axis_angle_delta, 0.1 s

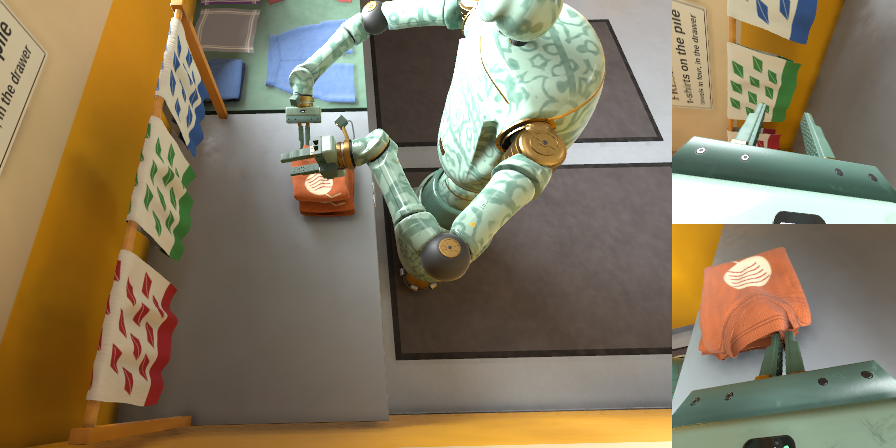R 580 -74 859, 5 82 -57, 100 -6 0, 6. L 601 171 1123, 97 -5 -25, -25 1 -97, 49. Base. Camera 524 683 1896, -2 -41 -91, -100 7 -1

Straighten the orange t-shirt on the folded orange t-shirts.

right position: -0.5 0.0 0.0; gripper: 0.7
base: 0.0 0.0 0.0
